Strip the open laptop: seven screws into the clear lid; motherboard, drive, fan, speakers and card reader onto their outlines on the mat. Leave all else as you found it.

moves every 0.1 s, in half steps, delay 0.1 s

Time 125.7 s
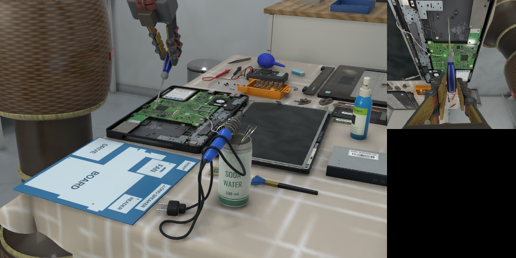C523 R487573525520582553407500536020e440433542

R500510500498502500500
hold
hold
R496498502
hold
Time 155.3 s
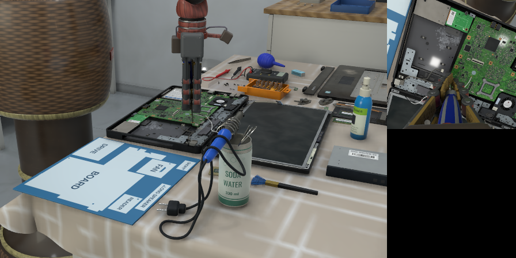C523 R501603525500600500502500600010e462443557

R498500502498494500500
R498498502500454500500
R498498500500410500500
R500498498500384500500
R500498498500380498500
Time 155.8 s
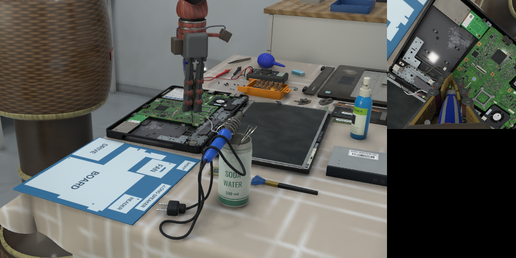C523 R501604524500600500453500588010e462443557

R502498498500380498500
R502498498500380500500
R502498500500380500500
R502498502500380500500
R502498502500380500500
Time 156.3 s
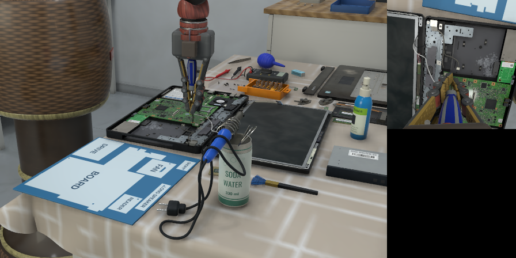C523 R502604524500600500400500503010e462443556

R502498502500380500500
R500498504500380500500
R500498504500380500500
R500498506500380500500
R500498506500380500500
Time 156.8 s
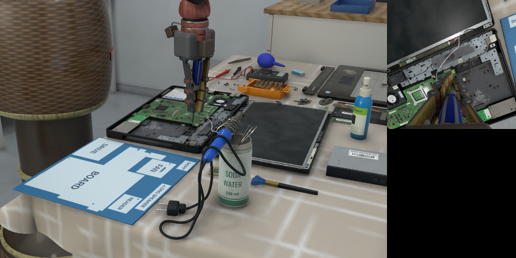C523 R503604524500600500439500421010e463443557

R498498506500380500500
R498498506500380500500
R498498506500380500500
R498498506500380500500
R496498506500380500500
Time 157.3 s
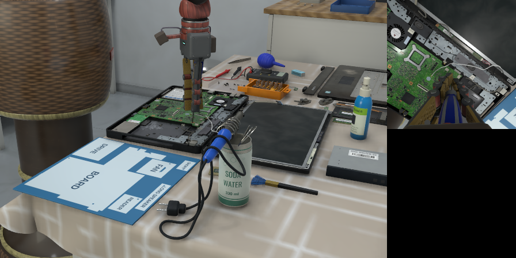C523 R503604525500600500538500407010e463443557

R496498506500380500500
R494498504500382500500
R494498504500380500500
R494498504500380500500
R494498502500388500500
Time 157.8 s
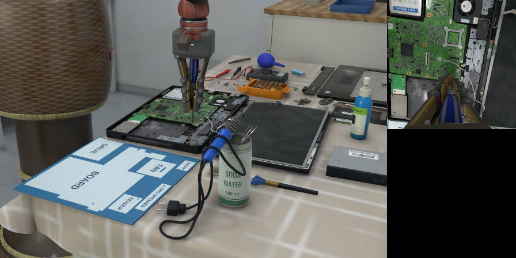C523 R502604526500600500599500487010e463443557

R496498502500428500500
R498498502500470500500
R498498502500494500500
hold
hold
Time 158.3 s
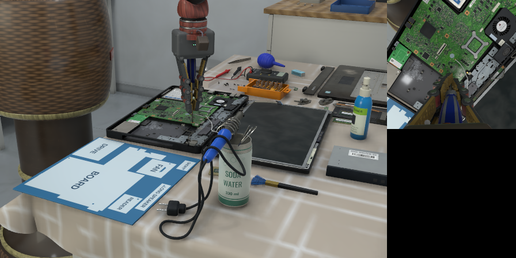C523 R502603526500600499596500529010e463443558

R498496502
R498492502500508500500
R500492502500548500500
R504494500500590500500
R504496500500614500500
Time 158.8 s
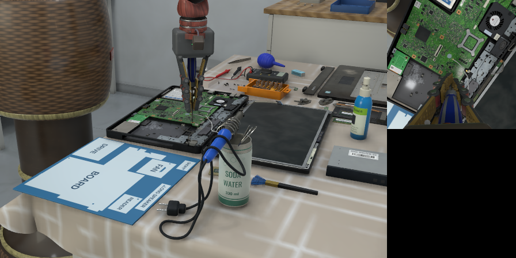C523 R502603526500600500600500499010e462442558

R502496500500618500500
R502496500500620500500
R502496500500620500500
R500496498498620500500
R500496498498620500500
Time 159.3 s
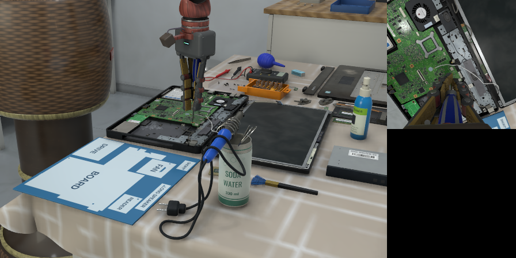C523 R503603525500600500558500419010e463443557

R498496498500620500500
R498496498500620500500
R498496498500620500500
R498496498500620500500
R496496498500620500500
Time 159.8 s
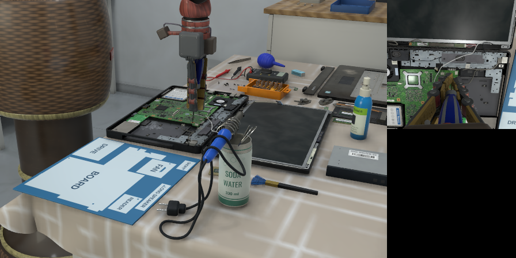C523 R503603524500600500459500409010e463443557

R494496500500620500500
R494496500500620500500
R494496500500620500500
R494496500500618500500
R494496502498618500500
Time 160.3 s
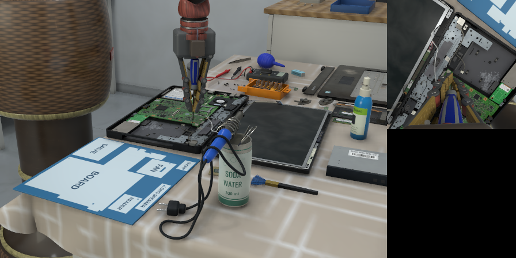C523 R502603524500600500400500501010e462443556

R494496504498620500500
R494496504500620500500
R496496504500620500500
R496498504500620500500
R498498506500620500500
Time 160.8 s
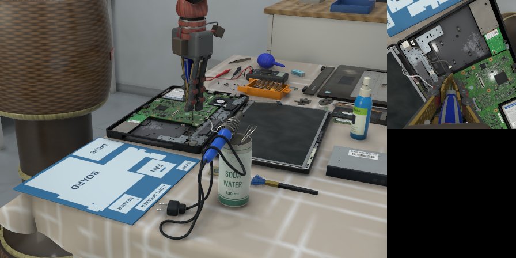C523 R501603524500600500442500581010e462442557

R498498506500612500500
R498496504498574500500
R498498502
R498500502
R498500502500492500500
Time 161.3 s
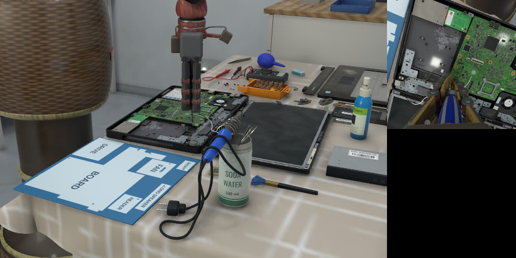C523 R501603525500600500502500600010e462443557

R498498500500454500500
R498498498500412500500
R500498498500386500500
R500498498500380500500
R502498500500380500500
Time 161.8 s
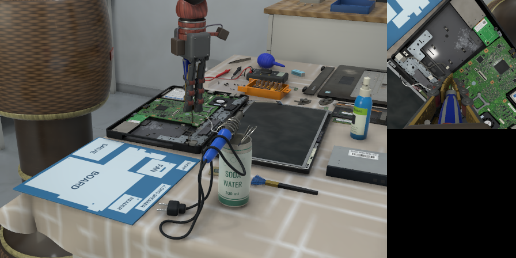C523 R501603524500600500444500583010e462443557

R502498500500380500500
R502498500500380500500
R502498500502380500500
R502498502502380500500
R500498504500380500500
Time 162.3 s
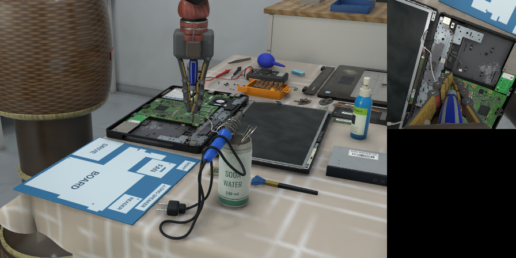C523 R502603524500600500402500482010e463443556

R500498504500380500500
R500498506500380500500
R500498506500382500500
R500498506500380500500
R500498506500380500500
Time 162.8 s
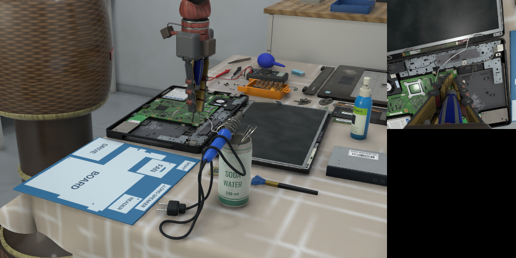C523 R503603524500600500456500410010e463443557

R498498506500380500500
R498498506500380500500
R496498506502380500500
R496498504502380500500
R496498504500380500500
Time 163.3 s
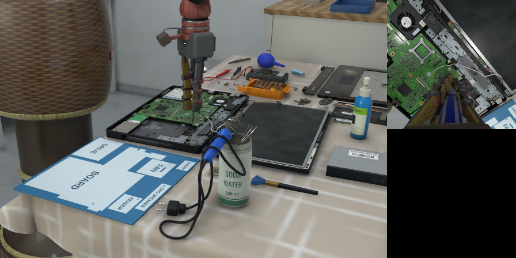C523 R503603525500600500564500424010e463443557

R494498504500380500500
R494498504500380500500
R494498502500380500500
R494498502500388498500
R496498500500428498500
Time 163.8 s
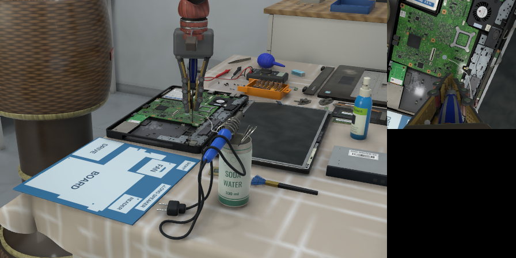C523 R502603526500600500599500516010e463443557

R498498500500470500500
hold
R500498502
hold
R500496502
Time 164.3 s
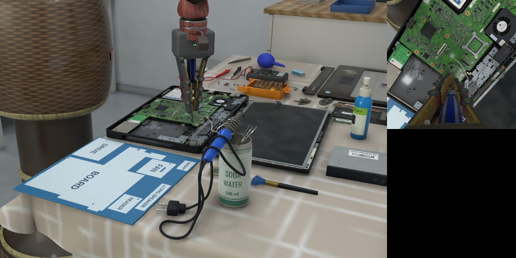C523 R502603526499600500596501529010e463443557

R500494502
R500492502500524500500
R502492500500564500500
R502494500500596500500
R502496500500610500500
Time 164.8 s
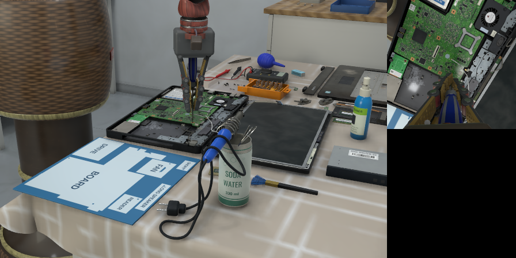C523 R502603526500600500600500502010e462442558

R502498500498610500500
R502496500498610500500
R500496500500610500500
R500496500500610500500
R500496498500610500500
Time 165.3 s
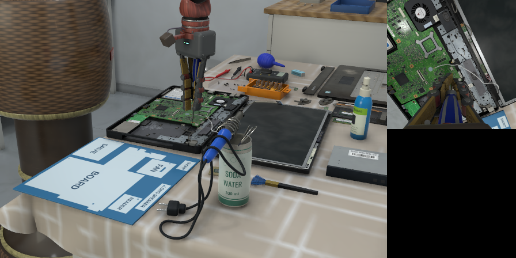C523 R503603525500600500558500419010e463443558

R500496498498610500500
R498496498500612500500
R498496500500612500500
R496496498500610500500
R496496498498610500500
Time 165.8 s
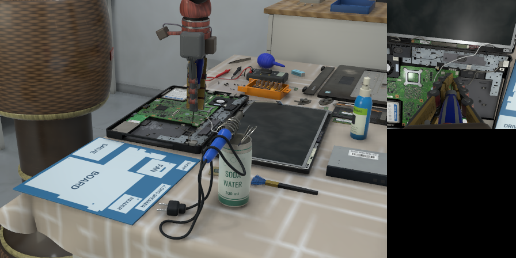C523 R503603524500600500466500406010e463443557

R496498498500610500500
R496496500500610500500
R494496500500610500500
R494496500498610500500
R494496502498612500500
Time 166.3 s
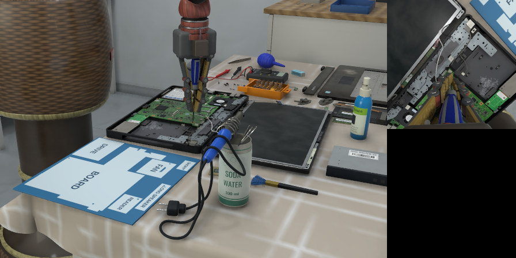C523 R502603524500600500403500474010e462443557

R496496502500612500500
R496496504500610500500
R494498504500610500500
R494496504498610500500
R496496504500610500500
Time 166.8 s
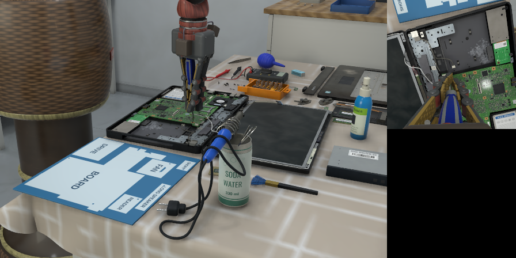C523 R501603524500600500424500565010e462443557

R498496504500610500500
R498498504500612500500
R498498504498588500500
R498498504498546500500
R498498504
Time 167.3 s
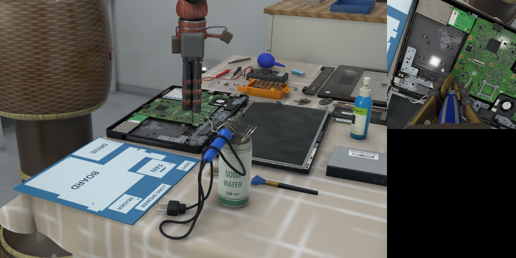C523 R501603525500600500500500600010e462443557

R498498502
R498498500500476500500
R498498500500430500500
R500498498500396500500
R500498498500382500500
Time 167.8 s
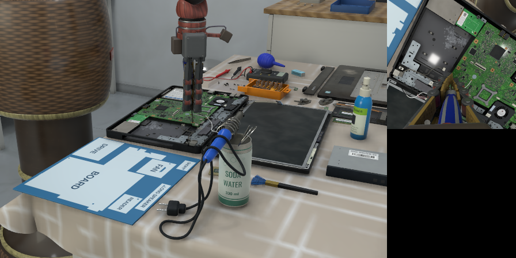C523 R501603524500600499472501596010e462443557

R500498498502380500500
R502498500502380500500
R502498500500380500500
R502498502500380500500
R500498502500380500500
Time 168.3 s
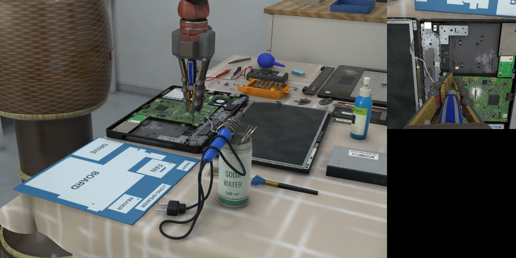C523 R502603524500600500403500524010e462443557

R500498502500380500500
R500498502500380500500
R502498504502380500500
R502498506502380500500
R500498506500380500500
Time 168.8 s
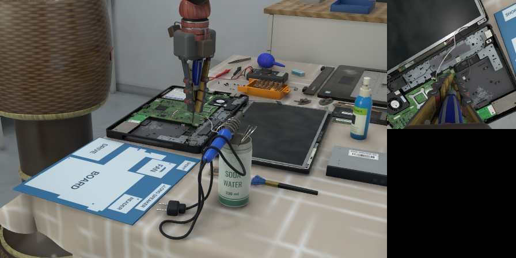C523 R503603524500600500439500421010e463443557

R500498506500380498500
R498498506500380500500
R498498506500380500500
R498498506500380500500
R496498506500380500500
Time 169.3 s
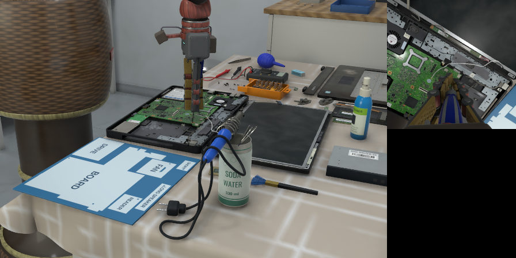C523 R503603525500600500528500404010e463443557

R496498504500382500500
R496498504500382500500
R496498502500380500500
R494498502500380500500
R494498500500380500500
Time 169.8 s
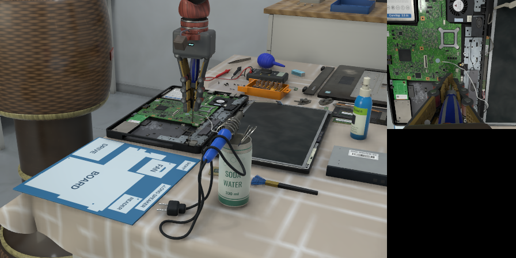C523 R502603526500600500597500476010e463443558

R496498500500404500500
R498498500500450500500
R498498502500486500500
hold
hold
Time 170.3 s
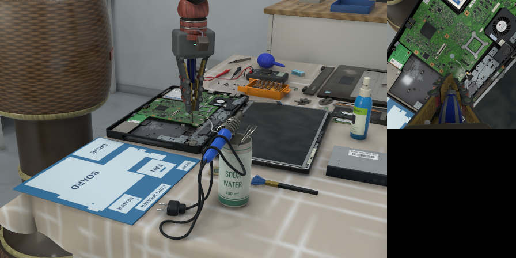C523 R502603526500600500596501529010e463443558

hold
hold
hold
hold
R500496500
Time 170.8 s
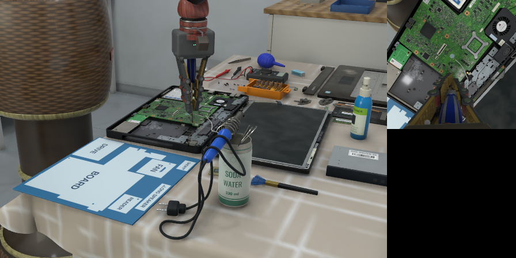C523 R502603526500600500596501529010e463443558

R500492500500506500500
R502492500500542498500
R502494502500584498500
R502496502500606500500
R502496500500610500500
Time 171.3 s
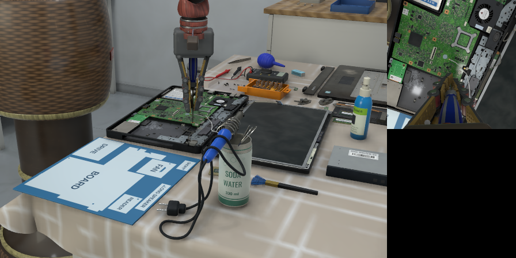C523 R502603526500600500598500482010e462442558

R502496498500610500500
R500496500500610500500
R500496500500610502500
R500496500498610502500
R500496498498610500500
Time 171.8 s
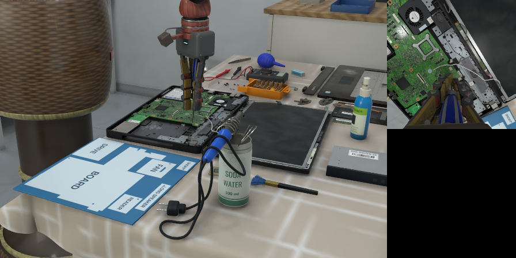C523 R503603525500600500550500413010e463443557

R500496498498610500500
R498496498500612500500
R496496498500612500500
R496496498500610500500
R496496498500610500500
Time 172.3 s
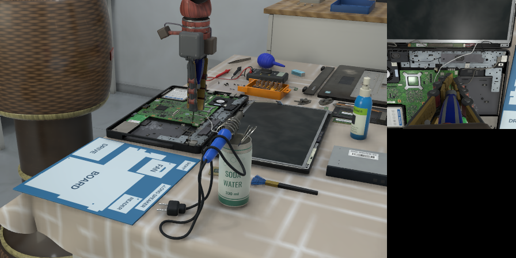C523 R503603524500600500449500414010e463443557

R496496500500610500500
R496496500498610500500
R496496500498610500500
R494496502498610500500
R494496502500612500500
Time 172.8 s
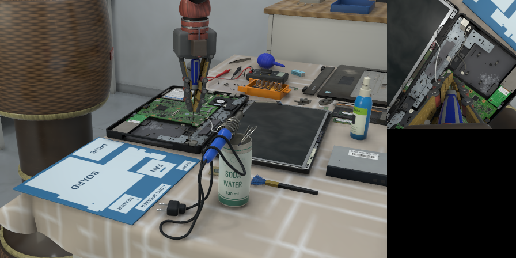C523 R502603524500600500401500484010e462443557

R494496502500612500500
R494498502500610500500
R494498504498610500500
R496496504498610500500
R498494506498610500500
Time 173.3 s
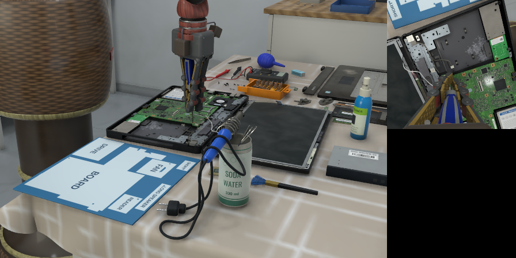C523 R501603524500600500431500572010e462443557

R498496506500610500500
R498498506500604500500
R498498502500568500500
R498498502498528500500
R498500502
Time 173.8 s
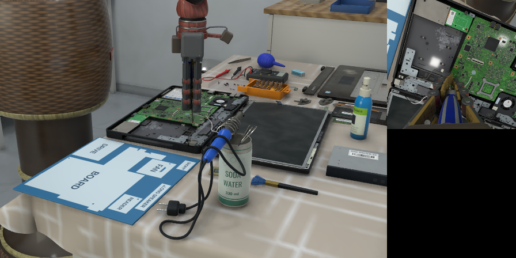C523 R501603525500600500501500600010e462443557

R498500502500492500500
R498498500500454500500
R498498498500410498500
R500498498500386498500
R500498498500382500500
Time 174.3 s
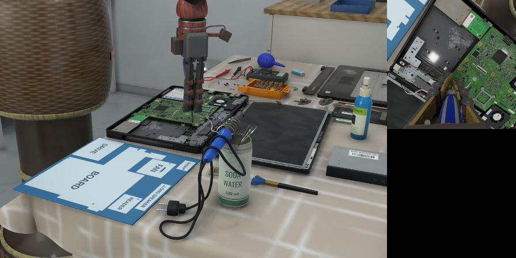C523 R501603524500600500462500592010e462443557

R502498500500380500500
R502498500500380500500
R502498500500380500500
R502498500500380500500
R502498502500380500500
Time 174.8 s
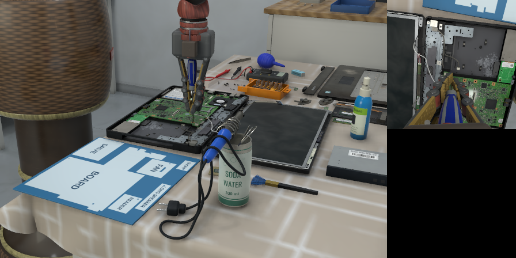C523 R502603524500600499401500514010e462443557

R502498504500380500500
R500498504500380500500
R500498504502380500500
R500498506502380500500
R500498506500380500500
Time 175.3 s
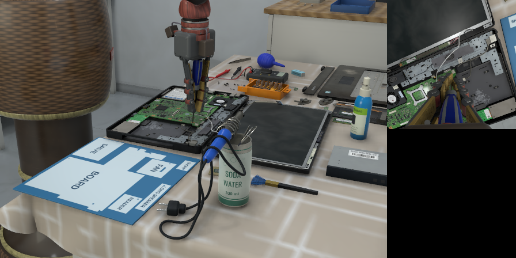C523 R503603524500600500439500421010e463443557

R500498506500380500500
R498498506500380500500
R498498506500380500500
R496498506500380500500
R496498504500380500500
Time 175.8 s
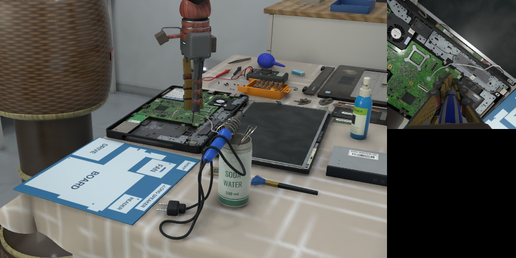C523 R503603525500600500547500412010e463443558

R496498504500380500500
R494498504500382500500
R494498502500380500500
R494498502500380500500
R494498502500388500500
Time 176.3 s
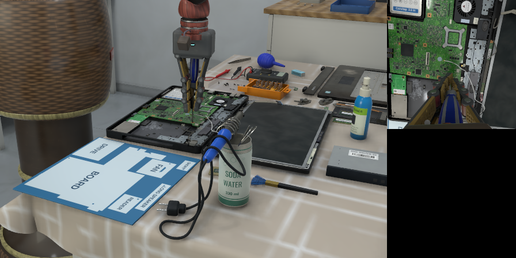C523 R502603526500600500600500497010e463443558

R496498502500428500500
R498498500500470500500
hold
hold
R498494500
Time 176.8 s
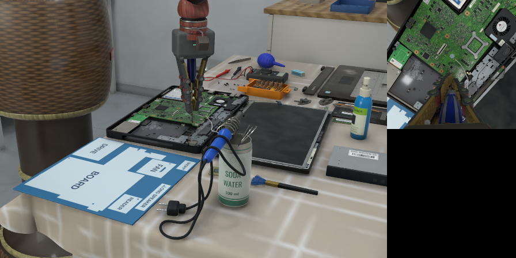C523 R502603526500600500596501529010e462443558

R498492500500508498500
R500492502500544498500
R502492502500582500500
R504492502500606500500
R504494500500610500500
